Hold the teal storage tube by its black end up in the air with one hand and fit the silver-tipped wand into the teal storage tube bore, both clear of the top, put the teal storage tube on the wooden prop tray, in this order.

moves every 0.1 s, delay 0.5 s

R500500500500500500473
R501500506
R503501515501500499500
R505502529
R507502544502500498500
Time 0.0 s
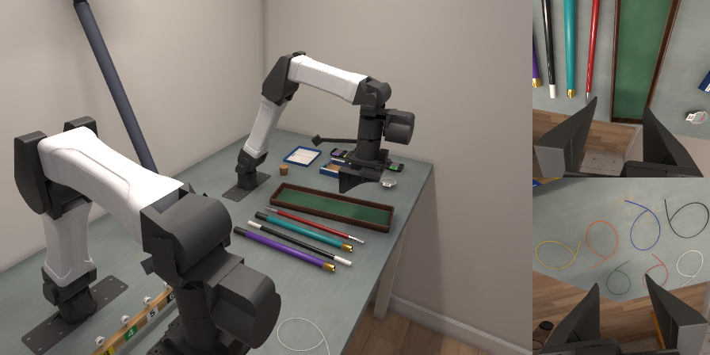C530 R472620327497600502554500584075 L553621452498600501554500584075

R509502555502500498500
R510502561502500497500
R511502564502500497500
R511502565503500497500
R510503566503500497500
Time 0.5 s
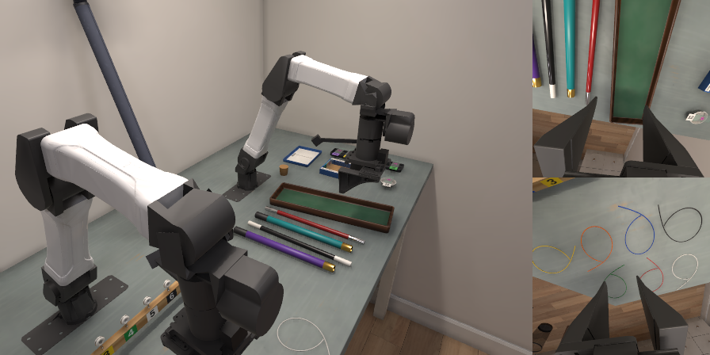C530 R473620333498600503554499584048 L553621452498600501554500584075

R509503566503500498500
R509503566503500498500
R510503566503500498500
R511503566503500497500
R510504566
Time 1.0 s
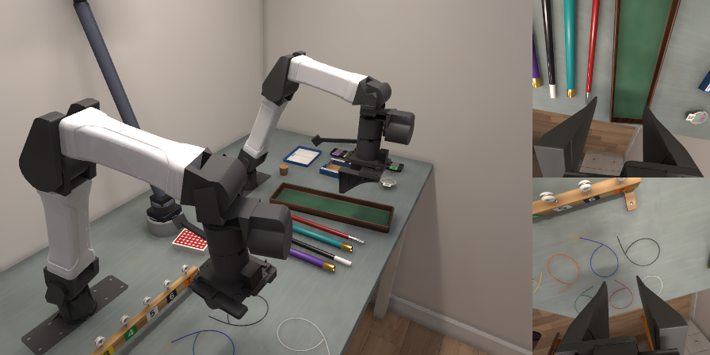C530 R478622359502600507553493585048 L553621452498600501554500584075

R510506565502500498500
R511507566
R512507566502500498500
R512507566
R511508565
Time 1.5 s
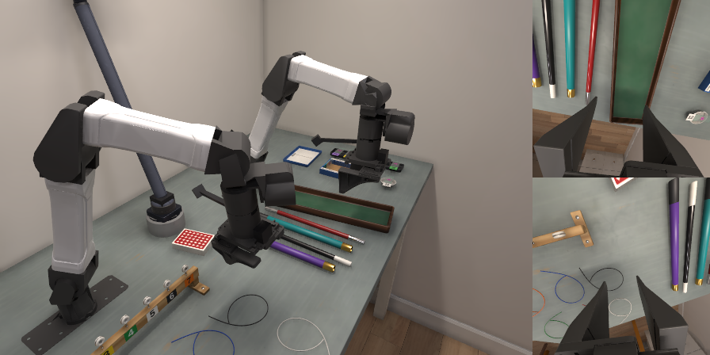C530 R483623386506599511552488584048 L553621452498600501554500584075

R511511565
R512513564
R512515564
R511515559499500500500
R509514554
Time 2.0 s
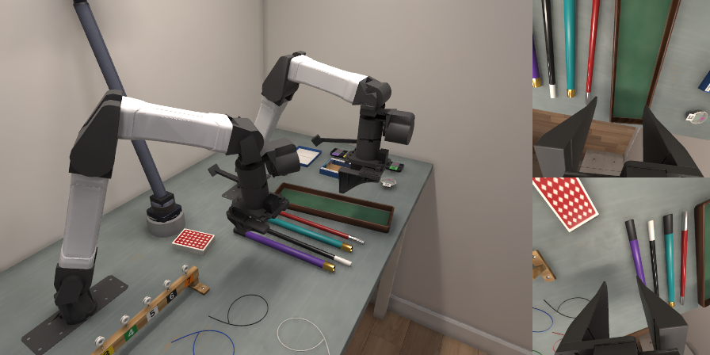C530 R488625413507599513552485584048 L553621452498600501554500584075

R506512544
R504509534499500501500
R502507522
hold
hold
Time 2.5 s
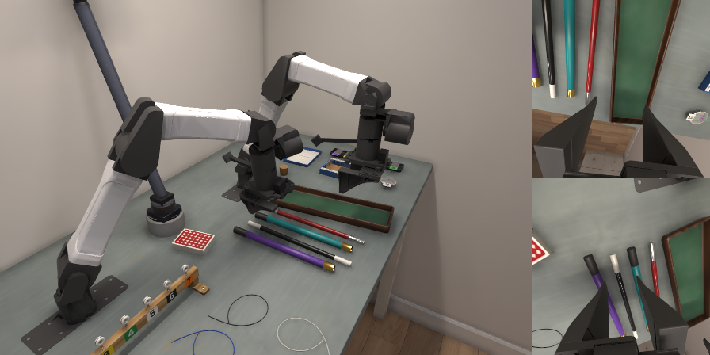C530 R493630439508599512552485584048 L553621452498600501554500584075

R501502502
hold
R501502501499500500488
R500504498500499500500
R501508494501498501500
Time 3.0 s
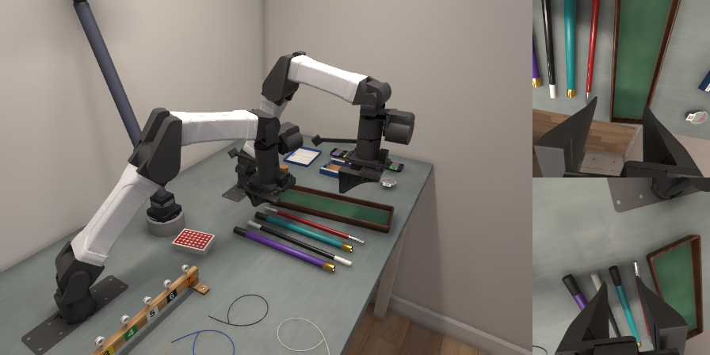C530 R494633450507599512552486584048 L553621452498600501554500584075

R500515492501496502500
R501520491501495502500
R501522493
R501524497500498501500
R500521500
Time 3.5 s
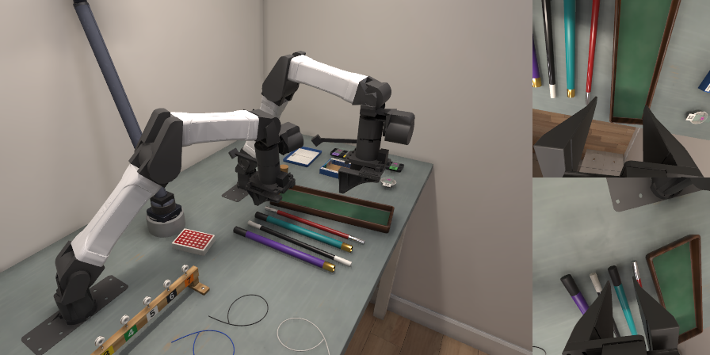C530 R495634450508599513552485584036 L553621452498600501554500584075

R501517500
hold
R500508499
hold
hold
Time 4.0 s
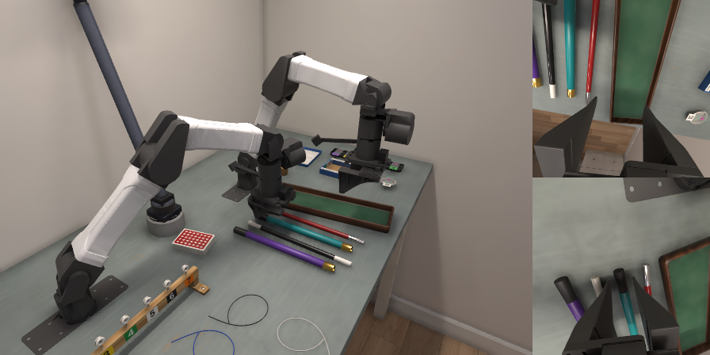C530 R495642448505599513547486587036 L553621452498600501554500584075

R499505499500500501464
R499506499
hold
hold
R499498498501500500500 L500500500500500500460
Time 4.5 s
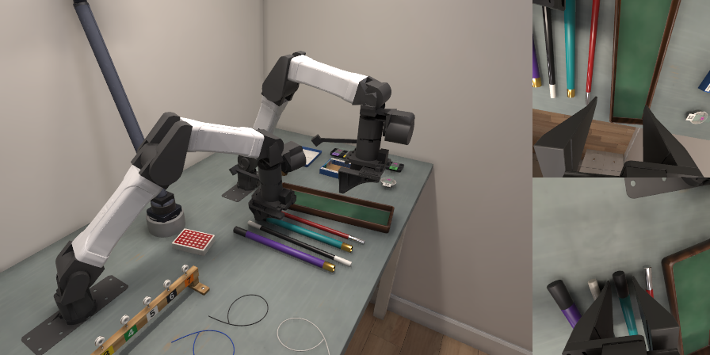C530 R495645448505599514547486587036 L553621452498600501554500584075

R498489496502500500500 L500500500500500500460
R496475493503499499500 L501500501500500500468
R493463490503496498500
R483457481501490498500
R472458472498484499500
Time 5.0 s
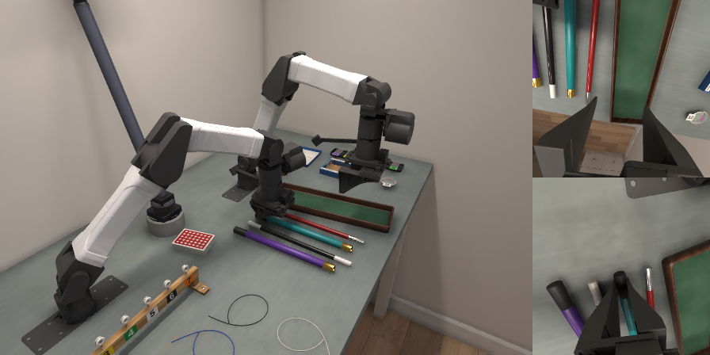C530 R495645448505599514548485587018 L553621452498600501554500584074

R464466465495480501500 L500500500
R461475462493478501500
R461481461491478501500
R463484460490478501500
R467485461490479500500
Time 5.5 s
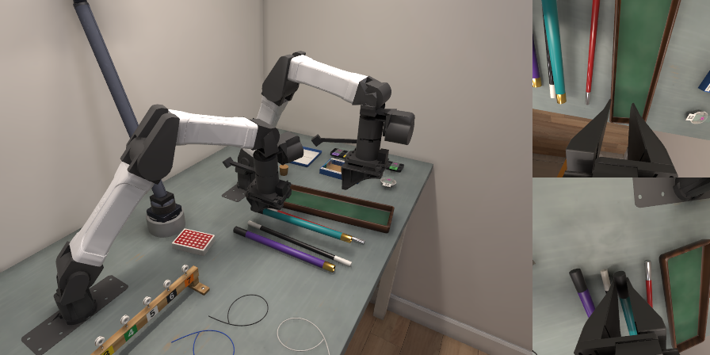C530 R491634443505599516541484590018 L553621452498600501554500584032

R470486463489479500500 L500500499
R474488463489479499500 L502502493499500499500
R478489463488479499500 L504505485498499497500
R482492463487479499500 L507510472497499495500
R485493463487479498500 L508514462497500494500
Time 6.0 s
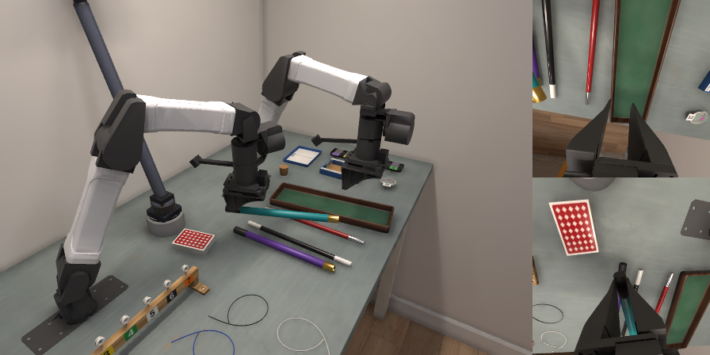C530 R476625428499600505512495599018 L553621452498600501554500584032

R488495463487480497500 L510519455496500493500
R489495463487480496500 L510522454496499493500
R491495467488482496500 L509524459496499493500
R492496472490484496500 L507524466497499494500
R494497478492488496500 L506521474497500495500
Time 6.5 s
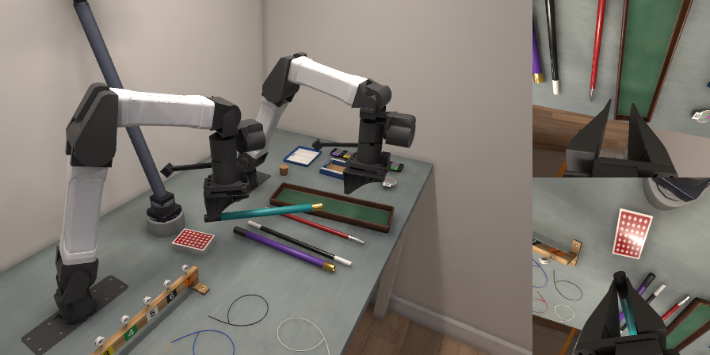C530 R466622412501599488481512597018 L554623446502600498554500584032

R496497484494491497500 L504517481498500497500
R498498490 L502512490
L500508496
L499505499
hold
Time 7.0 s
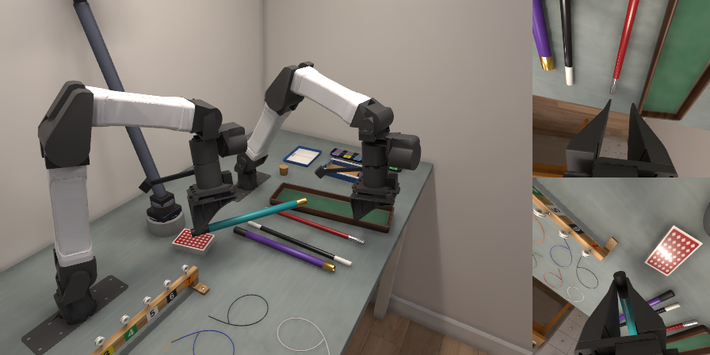C530 R462620398511595472457530585018 L557632429511599493553500585032

R501499500500499498500 L499505500
L499511499502502501500
L499517498502504501500
L500523498502505501500
L501525498
L502523498501502500500
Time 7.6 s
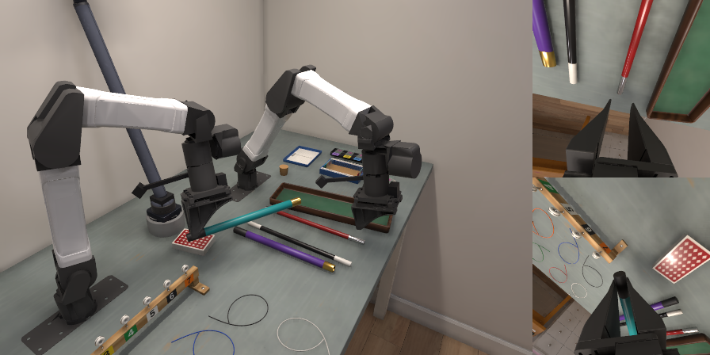C530 R461620395514594469453533582018 L558634425513599491553501585032

L502521498
L501517499
L500514499
hold
hold
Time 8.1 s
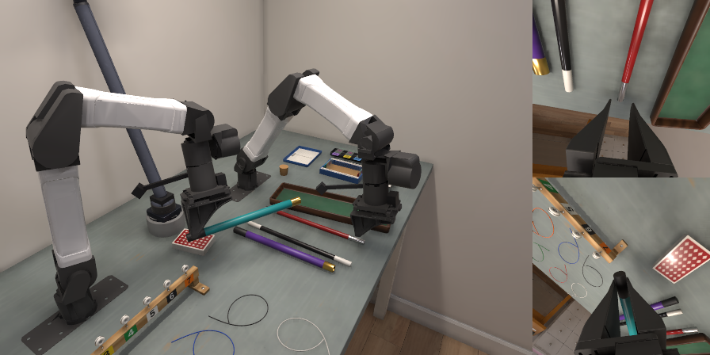C530 R461620395514594469453534581018 L558641424512599492557500582032

hold
L500505502501501501468
L501506502
hold
hold
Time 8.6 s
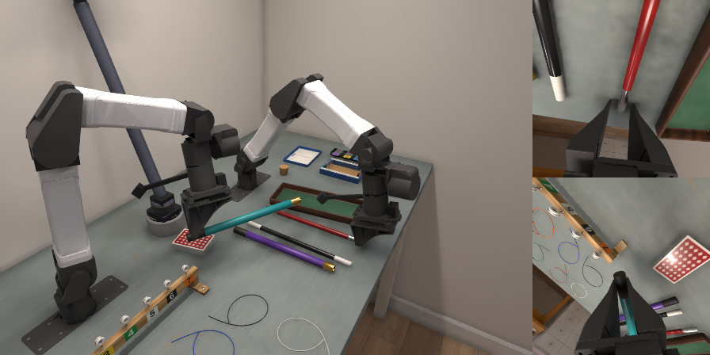C530 R460620395514594469453534581018 L559646424512599492557500582032

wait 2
L500497501
L499488501
L499476503500499501500
L502466507500497501500
L511459513498492501500
L523458520495486501500
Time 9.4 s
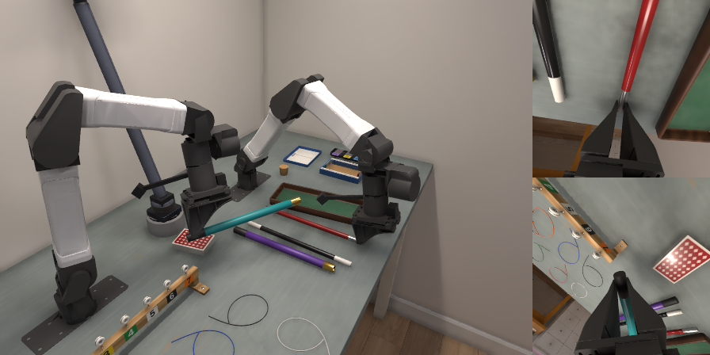C530 R460620395514594469453534581018 L559647424512599492557500582011

L532464526494481501500
L536469528493479501500
L537474528493479501500
L536480527493479501500
L533485528494479502500
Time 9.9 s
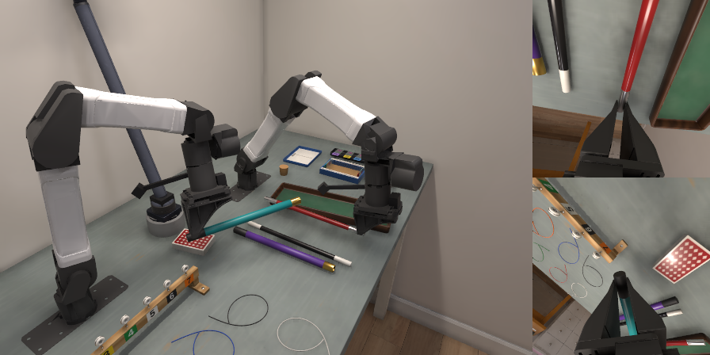C530 R461620395514594469453534581018 L560638426510599493555500584011

L529487529494479502500
L525487529494479501500
L522487530494478500500
L518488529495478499500
L514487530495478498500
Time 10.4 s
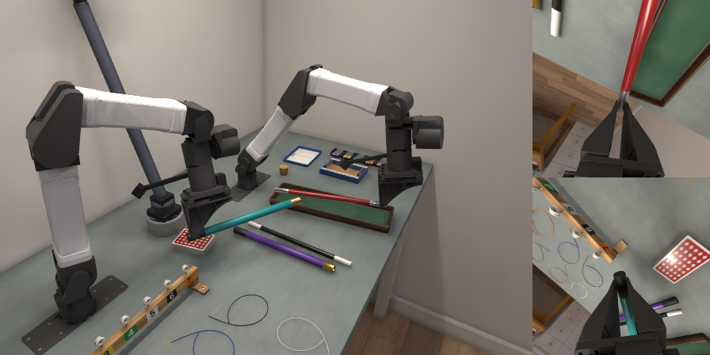C530 R460620395514594469453534581018 L575625437513598486529510595011

L512484529495478496500
L510483530495479496500
L508485527496481497500
L506489524497483498500
L504492519497486498500
